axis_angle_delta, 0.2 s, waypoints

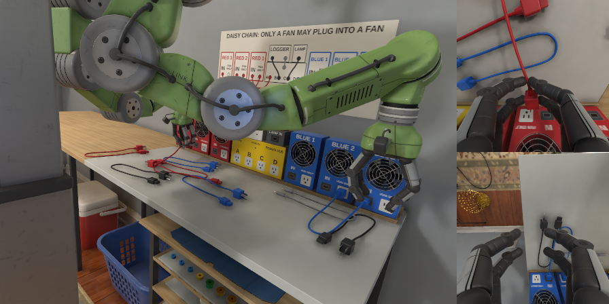R 370 -454 154, 9 0 -100, 0 100 0, 37, tips 18 -26 146, 18 26 146, -18 26 146, -18 -26 146. L 538 326 69, 18 -1 -98, 3 100 -1, 0, tips 18 -2 144, 18 -17 144, -18 -18 146, -18 15 146. Base. Camera -193 -529 344, 75 62 -26, 65 -75 9

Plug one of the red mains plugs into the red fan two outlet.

right position: 0.0 0.0 0.0; rotation: -0.82 -0.57 0.01 0.1; thumb: 0.0 0.1 0.0; index: 0.0 0.0 0.0; middle: 0.0 0.0 0.0; ring: 0.0 0.0 0.0
left position: 2.0 -1.6 -2.0; rotation: -0.20 -0.56 0.80 0.7; thumb: 0.0 -2.3 -1.6; index: 0.0 3.4 -1.9; middle: 0.0 4.3 -2.6; ring: 0.0 -4.0 -2.5
base: 0.0 0.0 0.0
